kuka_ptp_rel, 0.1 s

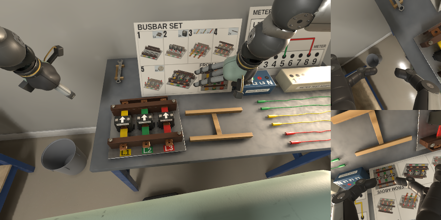R joints 127 59 -119 132 -75 -3 87, 482 -279 171, 34 -2 -94, 27 96 7, 35, tips 0 -28 129, 23 102 129, 0 25 130, -23 103 129. L joints 130 51 -127 121 -67 -1 -154, 539 278 172, 34 3 -94, -60 -76 -24, 35, tips 0 27 129, 23 -103 129, 0 -25 130, -23 -101 131. Torso joints 727. Base. Head -9 56. Camera 125 -11 592, 55 -9 -83, -16 -99 0

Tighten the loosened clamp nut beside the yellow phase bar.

R: GRIP(35.3)
L: GRIP(34.7)
